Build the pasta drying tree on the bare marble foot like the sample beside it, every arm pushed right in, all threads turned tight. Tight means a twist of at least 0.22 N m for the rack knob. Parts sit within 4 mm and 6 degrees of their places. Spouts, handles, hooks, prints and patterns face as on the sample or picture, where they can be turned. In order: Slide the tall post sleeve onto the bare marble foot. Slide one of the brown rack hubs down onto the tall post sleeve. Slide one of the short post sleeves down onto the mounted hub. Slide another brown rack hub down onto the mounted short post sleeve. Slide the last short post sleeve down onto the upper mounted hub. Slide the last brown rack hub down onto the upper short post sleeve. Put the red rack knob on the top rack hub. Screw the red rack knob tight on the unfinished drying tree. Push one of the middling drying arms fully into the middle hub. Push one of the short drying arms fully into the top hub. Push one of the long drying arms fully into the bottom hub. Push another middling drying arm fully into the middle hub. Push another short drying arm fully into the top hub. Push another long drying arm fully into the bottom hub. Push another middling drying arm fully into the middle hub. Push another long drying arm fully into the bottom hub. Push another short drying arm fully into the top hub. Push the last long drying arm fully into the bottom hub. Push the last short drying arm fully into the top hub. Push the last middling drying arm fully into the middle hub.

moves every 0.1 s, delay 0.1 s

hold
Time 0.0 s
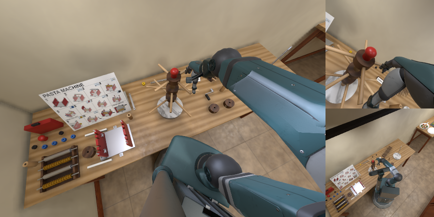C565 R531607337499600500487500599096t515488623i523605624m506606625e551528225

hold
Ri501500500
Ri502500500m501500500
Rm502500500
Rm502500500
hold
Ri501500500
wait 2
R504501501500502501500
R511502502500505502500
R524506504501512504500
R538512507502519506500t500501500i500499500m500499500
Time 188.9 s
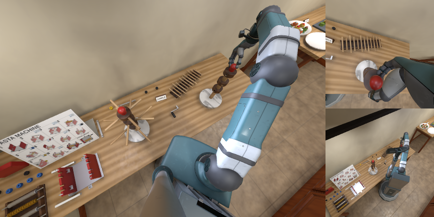C565 R606625380501580440499560580051t515514625i524579625m507579625e576562306

R494499497500447500500
R495500496500447500500
R496500495500447500500
R497500495500448500500
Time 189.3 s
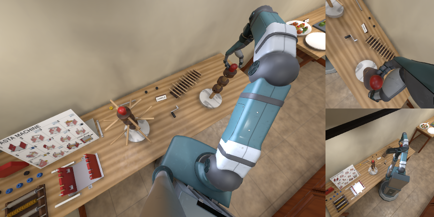C565 R605625379544580460441560554051t515514625i524579625m507579625e572559305

R498499494500449500500
R499499494500449500500
R500500494500449500500
R501500494500450500500
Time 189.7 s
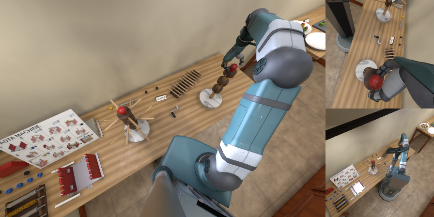C565 R605625378560580503420560497051t515514625i524579625m507579625e568552299

R503499495499451500500
R504500495499453500500
R503502496500461500500
R502502498500470500500
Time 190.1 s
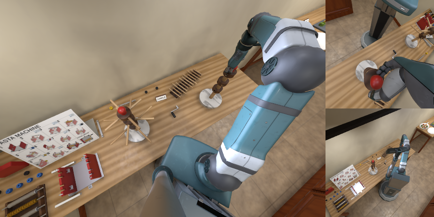C565 R606625378543580542443560445051t515514625i524579625m507579625e567546293

R501502499500483500500
hold
hold
R500499500500500500500
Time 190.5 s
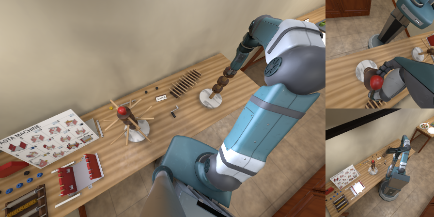C565 R606626378534580550456560434051t515514625i524579625m507579625e567545292

hold
Rt500501500
Rt500505499i500498500m500498500
Rt500505500i500496500m500496500
Rt500505500i500495500m500496500
Rt500504500i500496500m500496500
Rt500504500i500496500m500496500
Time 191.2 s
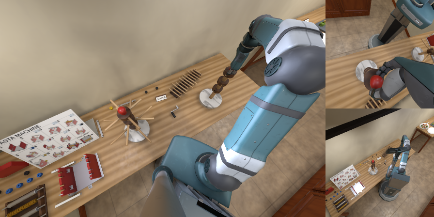C565 R606625378533580550456560434042t515519624i524575625m507576625e567545292

Ri500496500m500496500
Rt500499500i500496500m500496500
Ri500496500m500501500
Rt500503500i500501500m500499500
Rt500507499i500499500m500497499
Rt500508499
R500500500500502500500i499496499
R499500501500512500500m500496499
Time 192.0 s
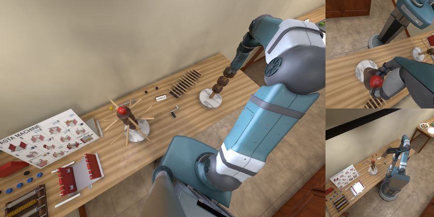C565 R606625378534580550455560434036t515522624i524571625m507574625e567545292

R498500502500524500500t501507499m499495499
R497501504500536500500
R497501505500545500500t502508499i500498500m499494499
R498501506500548500500
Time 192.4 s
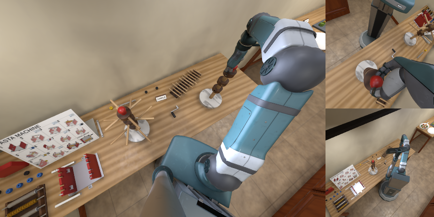C565 R605625378551580531432560458035t515522624i523570625m506573625e567547294

R500501506500549500500t501510498i500496500
R501501506500550500500t502511498m500495499
R502501506500551500500
R503501506500552500500
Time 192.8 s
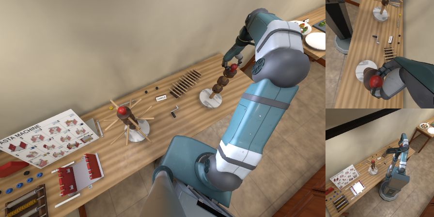C565 R605625379559580487422560516033t514523624i524569625m506572625e569553300

R504502505501552500500
R505502504501552500500
R506501503500553500500
R507501502500554500500
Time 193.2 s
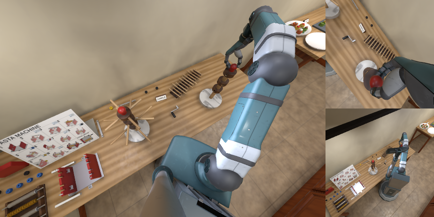C565 R605625380533580449457560567033t514522624i524569625m506571625e572560305

R507502501500554500500
R507502499500554500500
R507501498500554500500
R507501497500553500500
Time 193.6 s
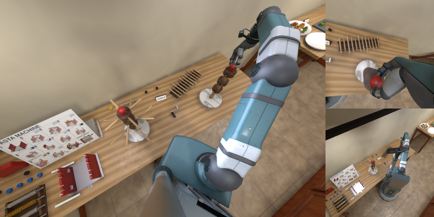C565 R606625380485580442520560577033t515522624i524569625m506571625e576562306

R506502496500553500500
R505501495500553500500
R504501494500553500500
R502501494500552500500
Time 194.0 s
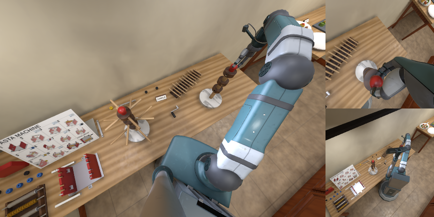C565 R607625379448580470570560539033t515522624i524569625m506571625e578558301

R501501494500551500500
R500502494500550500500
R499501494500550500500
R498501495499550500500
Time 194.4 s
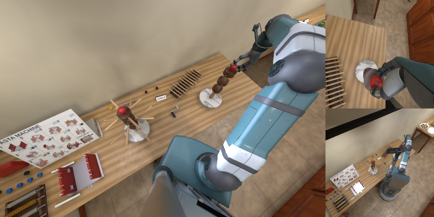C565 R607625378442580516577560480033t515522624i524569625m506571625e576550295

R497502496499549501500
R496502496500548500500
R496501497500547500500
R495501499499547500500
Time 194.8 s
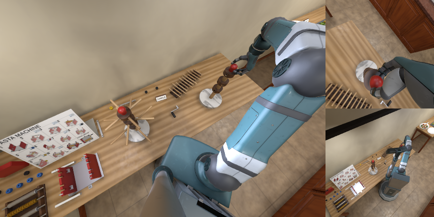C565 R607625377468580551543560433033t514522624i524569625m506571625e572545290

R495501500499545500500
R496502500500539500500
R497502501500530500500
R499501501500517500500
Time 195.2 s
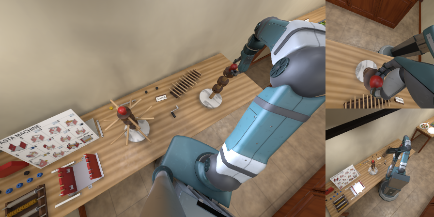C565 R606625377504580560495560420033t514522624i524569625m506571625e569544290

Rt503509498m500497499
Rt501503500i500499500m500499500
Rt500499500i500501500m500501500
Rt500497500i500504500m500503500
Rt500495500i500506500m500506500
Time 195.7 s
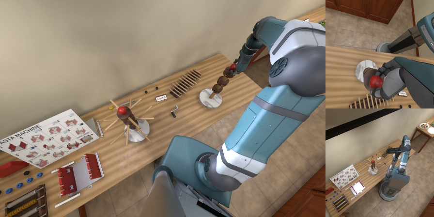C565 R606625377510580559487560421035t514521624i524569625m506571625e568544290

Rt501492500i500510500m500508500
Rt501494500i500507500
Rt501497500
Rm501501500
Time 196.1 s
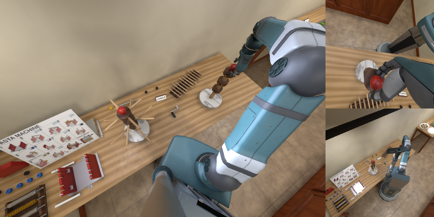C565 R606626377510580559487560421051t515514624i524579625m506579625e568544290

hold
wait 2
R501499500500488500500
R503498500500475500500
R505498500500464500500
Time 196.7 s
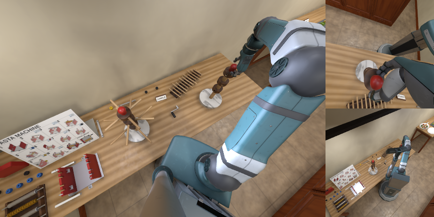C565 R606625377502580560497560420051t515514624i524579625m507579625e569544290

R506499501500457500500
R505500502500454500500
R504500503500453500500
R504500504500452500500
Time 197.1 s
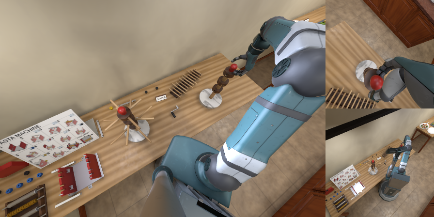C565 R607625378465580549546560435051t515514624i524579625m507579625e571545290

R504500505500452500500
R503500505500451500500
R501500506500450500500
R500500506500450500500
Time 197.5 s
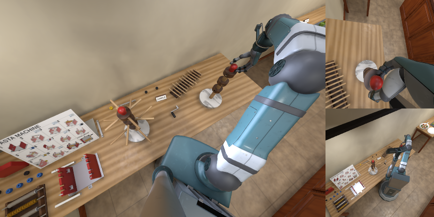C565 R607625378441580512578560483051t515514624i524579625m507579625e575550294

R499500506501449500500
R498500505501448500500
R497500505500448500500
R496500504500448500500
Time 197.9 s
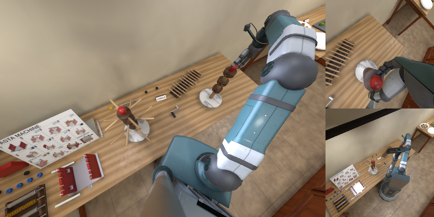C565 R607625379449580467567560543051t515514624i524579625m507579625e577556300

R495500504500447500500
R494500502500447500500
R494500501500447500500
R493500500500446500500
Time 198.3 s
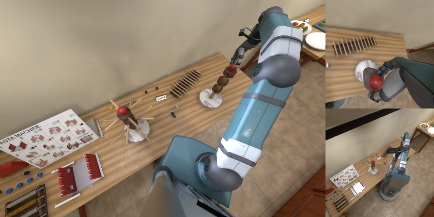C565 R606625380489580441515560578051t515514624i524579625m507579625e577562305

R494500499500447500500
R494499497500447500500
R495499496500447500500
R496499495500447500500
